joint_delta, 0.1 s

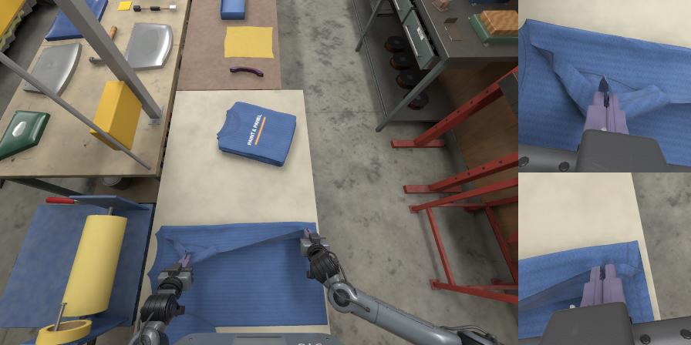R joints -12 45 -62 114 38 -50 37, 280 -194 57, 55 1 -84, 1 -100 -1, 4. L joints -61 -8 9 128 -11 -33 -1, 184 264 99, 55 1 -84, 1 -100 0, 4. Torso joints 613. Base. Head 0 69. Camera 216 0 900, 36 0 -93, 0 -100 0

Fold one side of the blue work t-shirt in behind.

R497499495496511510494496 L496496497489508519487496 B500500500
